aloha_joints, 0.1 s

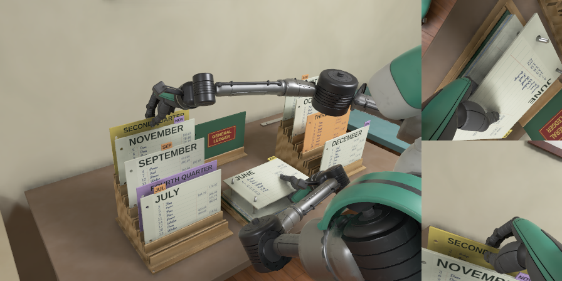R joints 106 -4 -92 54 45 -66 92, 698 115 304, 40 21 -89, 89 -31 33, 0, tips 16 41 124, 24 53 125, 9 54 125, -10 40 59, -21 40 53. L joints 57 -5 -90 90 2 -85 -111, 452 -200 76, 93 -35 -6, 0 -18 98, 0, tips 14 -40 125, 20 -55 127, 4 -53 124, -13 -50 121, -27 -48 109. Torso joints 258. Base. Camera -27 659 738, 60 -64 -48, -72 -69 2
[0.996, -0.087, -1.570, 1.573, 0.028, -1.484, -1.940, 0.00, 0.014, -0.040, 0.125, 0.020, -0.055, 0.127, 0.004, -0.053, 0.124, -0.013, -0.050, 0.121, -0.027, -0.048, 0.109, 1.844, -0.073, -1.614, 0.944, 0.790, -1.152, 1.601, 0.00, 0.016, 0.041, 0.124, 0.024, 0.053, 0.125, 0.009, 0.054, 0.125, -0.010, 0.040, 0.059, -0.021, 0.040, 0.053, 0.258, 0.000, 0.000, 0.000]

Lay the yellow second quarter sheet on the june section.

[0.970, -0.034, -1.541, 1.630, 0.009, -1.403, -1.872, 0.00, 0.014, -0.040, 0.125, 0.020, -0.056, 0.127, 0.004, -0.054, 0.124, -0.013, -0.051, 0.121, -0.027, -0.049, 0.109, 1.845, -0.073, -1.614, 0.945, 0.788, -1.152, 1.603, 0.01, 0.019, 0.070, 0.109, 0.020, 0.038, 0.117, 0.004, 0.038, 0.116, -0.010, 0.041, 0.057, -0.021, 0.040, 0.052, 0.258, 0.000, 0.000, 0.000]
